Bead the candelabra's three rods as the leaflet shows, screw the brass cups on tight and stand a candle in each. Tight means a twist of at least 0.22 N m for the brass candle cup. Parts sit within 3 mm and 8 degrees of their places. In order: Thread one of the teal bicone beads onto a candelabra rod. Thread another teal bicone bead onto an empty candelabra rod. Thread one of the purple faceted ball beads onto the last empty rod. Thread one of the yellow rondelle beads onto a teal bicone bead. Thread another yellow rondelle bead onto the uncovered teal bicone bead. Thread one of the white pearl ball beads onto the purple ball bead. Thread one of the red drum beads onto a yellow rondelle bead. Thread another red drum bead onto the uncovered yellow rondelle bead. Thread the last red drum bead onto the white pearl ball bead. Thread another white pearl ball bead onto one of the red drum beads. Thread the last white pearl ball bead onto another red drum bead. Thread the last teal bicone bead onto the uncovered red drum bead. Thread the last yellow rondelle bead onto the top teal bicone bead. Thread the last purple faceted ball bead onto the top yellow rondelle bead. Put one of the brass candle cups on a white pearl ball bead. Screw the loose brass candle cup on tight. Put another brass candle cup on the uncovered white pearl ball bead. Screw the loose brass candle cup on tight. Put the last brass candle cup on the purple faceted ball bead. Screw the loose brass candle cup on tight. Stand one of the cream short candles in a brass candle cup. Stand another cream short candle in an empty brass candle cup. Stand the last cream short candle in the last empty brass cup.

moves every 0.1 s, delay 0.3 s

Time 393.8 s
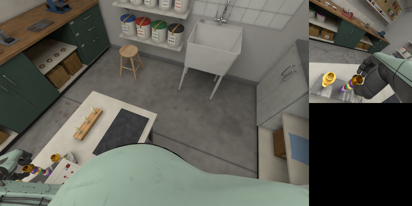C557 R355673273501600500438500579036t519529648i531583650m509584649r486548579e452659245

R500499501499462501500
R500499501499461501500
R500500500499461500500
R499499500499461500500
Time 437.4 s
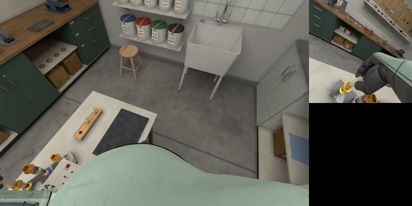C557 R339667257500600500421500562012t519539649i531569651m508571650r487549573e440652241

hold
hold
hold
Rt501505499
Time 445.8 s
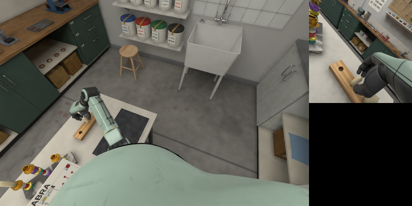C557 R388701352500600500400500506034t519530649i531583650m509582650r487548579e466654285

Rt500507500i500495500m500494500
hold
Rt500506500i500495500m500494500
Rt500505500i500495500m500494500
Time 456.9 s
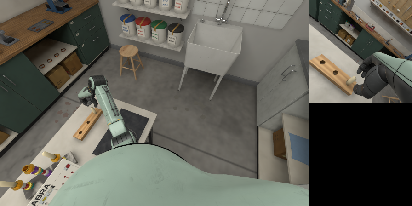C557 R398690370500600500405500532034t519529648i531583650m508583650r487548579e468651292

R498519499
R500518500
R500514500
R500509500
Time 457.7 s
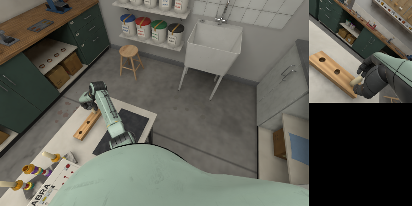C557 R395701370500600500405500532034t519529648i531583650m508583650r487548579e468651291

Rm500495500
Rt500504500i500496500m500495500
Rt500504500i500496500m500495500
Ri500496500m500495500
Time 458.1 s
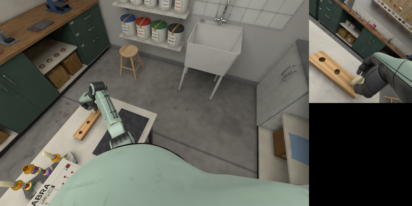C557 R395701370500600500405500532028t520532649i531580650m508579650r487548579e468651291

Rt500503500i500496500m500495500
Rt500504500i500496500m500495500
Rt500504500i500496500m500495500
Rt500501500i500496500m500499499
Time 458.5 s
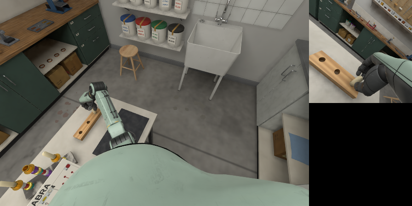C557 R395701370500600500405500532018t520537649i531575650m508573650r487548579e468651291

Rt500499500i500495500m500500499
Rt500503499i499500500m500498499
Rt500506499m500496500r500500498
Rr500500496
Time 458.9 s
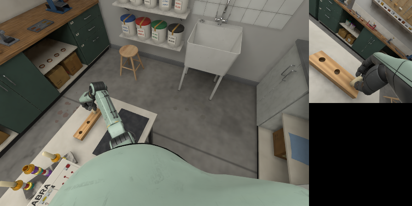C557 R395701370500600500405500532013t520538649i531571650m508570650r487548579e468651291

Ri500499499m500497499
Ri500498499r500500497
Rr500501498
R500499500
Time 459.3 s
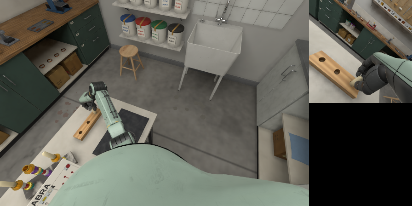C557 R395701370500600500405500532012t520539649i530572650m508569651r487548577e468651291

R500493499
R500485500
R500481500
R500480499
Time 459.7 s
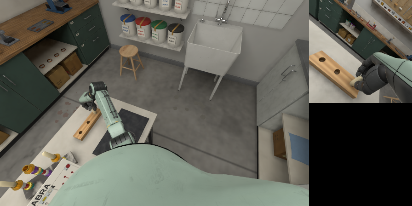C557 R395701370500600500405500532012t520539649i531572650m508569650r487549574e468651291

R496481493500500500500
R492482486501500501500
R487482477501500501500
R483480469501500501500r500500499
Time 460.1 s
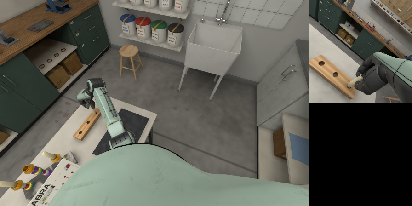C557 R395692369500600500405500532012t520539649i531572650m508569650r487549574e467651291

R480478462502500500500
R479477458502500500500r500500498
R478477456501500501500
R479479456501500501500
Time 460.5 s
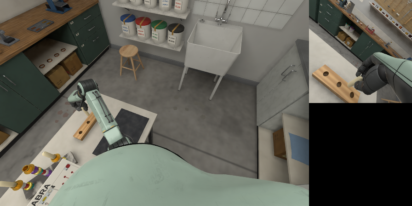C557 R388684358498600503405498532012t520539649i531572650m508569650r487549574e466654286

R479479456501500501500
R479479455501500500500
R480479455501500500500
R480480454501500501500
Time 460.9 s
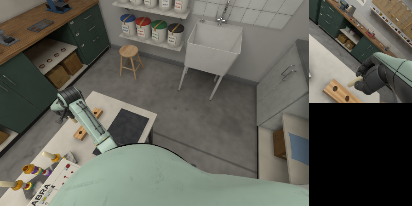C557 R379674339497600506405496532012t520539649i531572650m508569650r487549572e464657276

R481480454
R482480454500500500500m500496498
R483480454
R483481453
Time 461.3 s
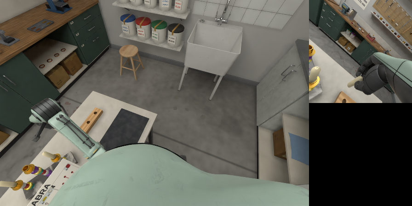C557 R369663316496600508406494533012t520539649i531572650m508569650r487549572e459658267

R484481452
R485482454498499499500
R487484458497499499500
R489487463497499499500
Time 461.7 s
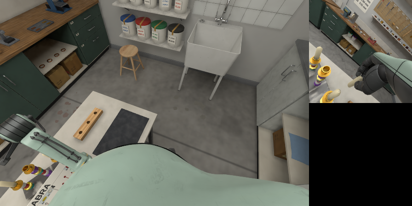C557 R362656297496600509406494533012t520539649i531572650m508569650r487549572e454658261

R492491469496499498500
R494495476495499498500
R496499485496499499500
R498501492497500499500
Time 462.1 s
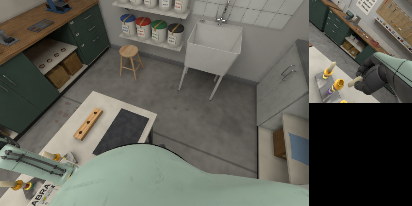C557 R357649279498600505405496532012t520539649i531572650m508569650r487549572e447655255

R500502496
hold
hold
hold
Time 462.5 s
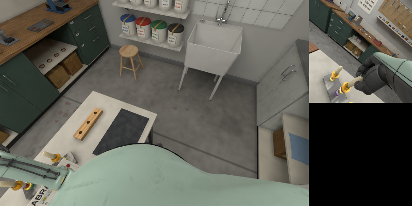C557 R355649273500600500405500532012t520539649i531572650m508569650r487549572e444653254

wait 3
R500503501
R500507502
R501507502
R500505501
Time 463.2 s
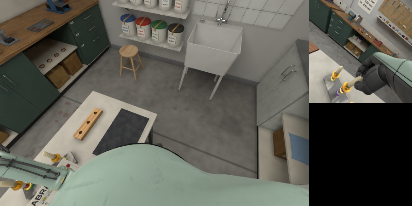C557 R356649273500600500405500532012t520539649i531572650m508569650r487549572e444654253

R500504500
R500504500
hold
hold
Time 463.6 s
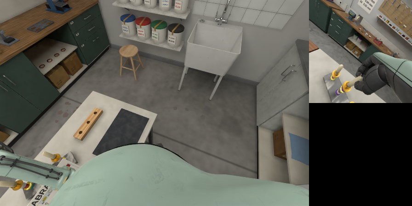C557 R356652273500600500405500532012t520539649i531572650m508569650r487549572e446655253

hold
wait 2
R501504500
R501509500
R500509500
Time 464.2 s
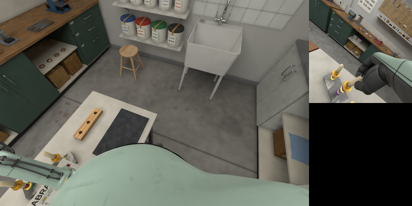C557 R356653273500600500405500532012t520539649i531572650m508569650r487549572e446655253

R500507500
R500504500
hold
Rt498505498i500499500
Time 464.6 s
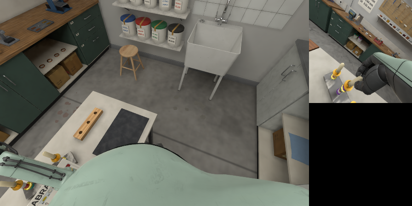C557 R356656273500600500405500532012t520539649i531572650m508569650r487549572e448656253

hold
Rt499504499m500497499
Rt500501500i500499500m500499500
Rt501500501i500501500m500501500
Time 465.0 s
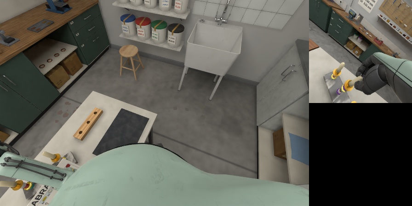C557 R356657273500600500405500532012t520539649i531572650m508569650r487549572e448656253

Rt501499500
Rt500499500i500502500m500501500
Rm500501500
Rt500497500i500503500m500503500
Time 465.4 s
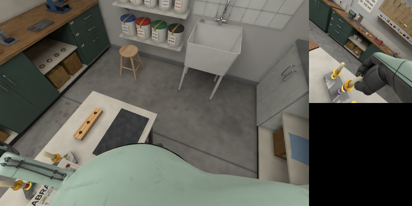C557 R356657273500600500405500532013t520538649i531572650m508570650r487549572e448656253

Rt500494500i500507500m500508500r500500502
Rt500493500i500508500m500511500r500499505
Rt500496500m500508500r500499506
Ri500502500
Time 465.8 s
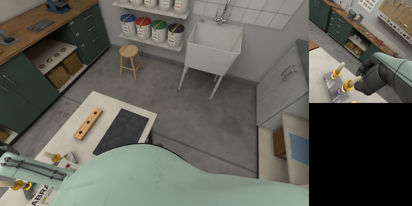C557 R356657273500600500405500532017t520536649i531574650m508571650r487549572e449656253

Rr500500503
hold
hold
hold
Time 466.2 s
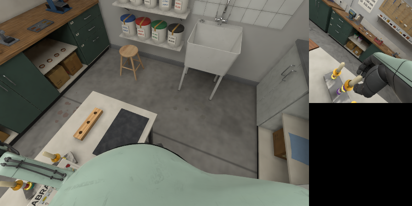C557 R356657273500600500405500532032t520531649i531582650m508582650r487548578e448656253

R500493500
R500484500t500499500i500501500m500501500
R500477500t500496500i500504500m500504500
R500474501t500492500i500508500m500508500
R502477504499500501500t500492500i500508500m500508500
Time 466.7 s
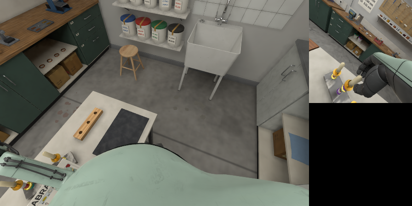C557 R356656273500600500405500532032t520530649i531582650m508582650r487548579e448656253

R506483509497500502500
R514490518494500504500
R522495524493500505500
R529499525493500503500
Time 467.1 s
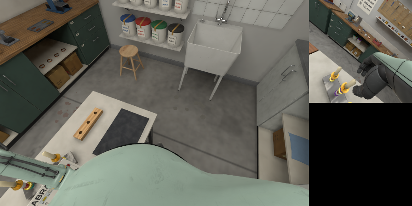C557 R356645274499600500405499532046t520523649i531589650m508589650r487548579e442652255

R532502522493500502500
R529503516495500500500
R523503509496499498500
R515503505
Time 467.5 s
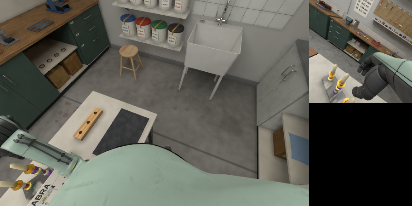C557 R365643283493599490405496532050t520521649i531591650m508591650r487548579e448654262

R509504503499500498500
R504502501
hold
hold
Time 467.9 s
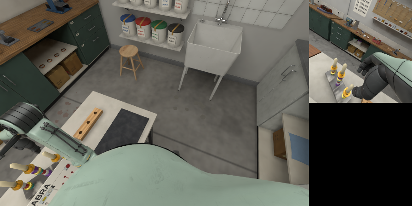C557 R375644287493598484405498531051t520521649i531591650m508591650r487548579e454657265

hold
hold
hold
hold
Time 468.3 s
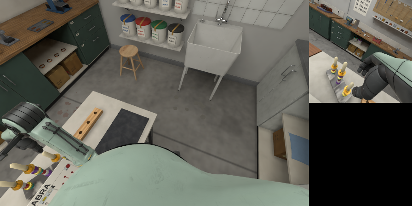C557 R376644288494598484405500531051t520521649i531591650m508591650r487548579e455657265

hold
hold
hold
hold
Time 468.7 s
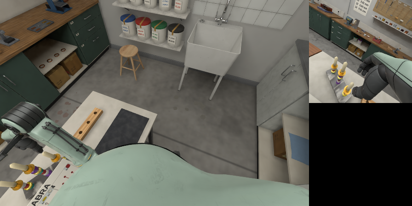C557 R376644288494598484405500531051t520521649i531591650m508591650r487548579e455657265

done
